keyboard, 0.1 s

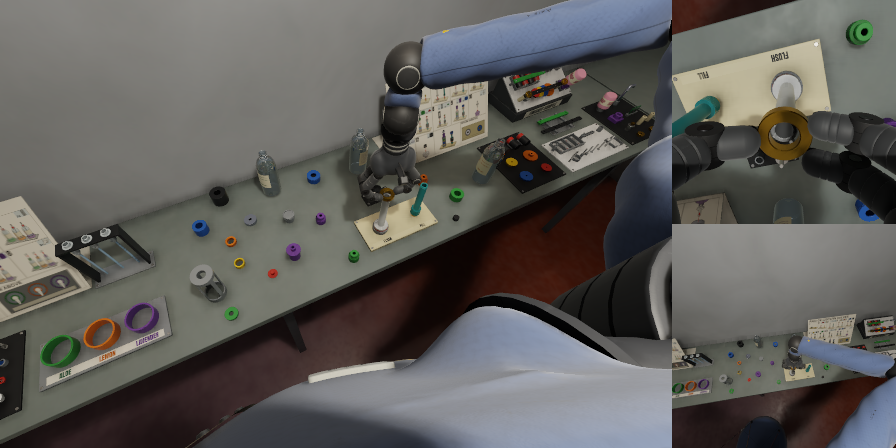R 139 700 554, 3 100 2, -99 3 -15, 31, tips 0 -28 159, 15 26 161, -15 25 160. Base. Head -21 57. Camera 891, 0 84 54, 100 0 0

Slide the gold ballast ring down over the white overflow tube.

> f7 x15
